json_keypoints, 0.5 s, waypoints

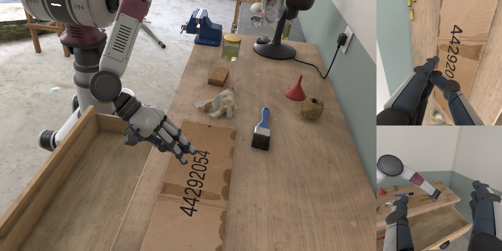R 482 49 1322, 45 89 -7, 89 -43 16, 126, tips 0 -75 145, 23 74 147, 0 74 147, -23 74 147. L 635 526 973, 11 79 -60, -1 -61 -80, 0, tips 0 -20 139, 23 -9 155, 0 -32 158, -23 -9 155. Camera 1162 613 1486, -78 -10 -62, -18 98 6
{"right": {"points": [428.2, -57.9, 1331.1, 416.9, 80.6, 1310.5, 546.6, 17.7, 1334.5], "thumb": [0.0, -75.3, 145.1], "index": [23.0, 73.6, 146.7], "middle": [0.0, 73.6, 146.7], "ring": [-23.0, 73.6, 146.7]}, "left": {"points": [622.0, 431.5, 1045.8, 635.4, 520.2, 965.5, 635.5, 532.4, 981.4], "thumb": [0.0, -20.2, 139.4], "index": [23.0, -9.0, 155.3], "middle": [0.0, -32.1, 157.8], "ring": [-23.0, -9.0, 155.3]}}

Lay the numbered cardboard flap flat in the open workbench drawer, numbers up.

{"right": {"points": [428.4, -58.0, 1330.9, 417.1, 80.5, 1310.4, 546.8, 17.7, 1334.3]}, "left": {"points": [618.3, 432.4, 1041.2, 620.2, 521.1, 959.8, 620.5, 533.4, 975.6], "thumb": [0.0, -30.5, 131.2], "index": [23.0, -9.5, 155.2], "middle": [0.0, -21.8, 155.4], "ring": [-23.0, -9.5, 155.2]}}
